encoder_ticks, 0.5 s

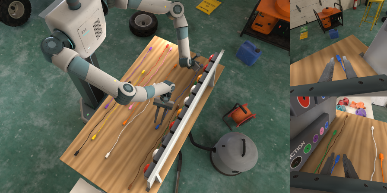R joints 71 -1 -115 60 -120 99 -30, 659 -127 63, 14 -70 -70, -98 -21 0, 32. L joints 76 33 -122 76 -135 76 -45, 699 454 53, 28 65 -71, 92 -39 0, 32. Torso joints 874. Base. Camera 876 -607 1446, -25 39 -89, 85 52 -2
2860,2036,741,2731,684,3170,1703,32,2912,2427,663,2918,507,2916,1536,32,874,0,0,2048

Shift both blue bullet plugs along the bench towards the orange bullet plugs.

2848,2026,742,2692,683,3155,1694,32,2911,2427,664,2917,507,2913,1535,32,874,0,0,2048
